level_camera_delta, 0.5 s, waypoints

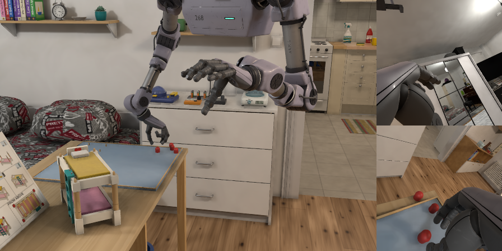R -148 617 1827, 0 100 -1, 95 1 30, 32, tips 15 23 124, 23 71 125, 5 70 125, -11 40 66, -27 38 60. L 21 202 949, -71 54 -45, 35 82 45, 96, tips 15 12 123, 26 -105 124, 5 -106 125, -16 -106 122, -40 -102 103. Base. Camera 679, 0 28 96, 100 0 0

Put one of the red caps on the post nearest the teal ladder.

R502504506501499500499t500500500i500499501m500500500r500500500l500500500 L500500500
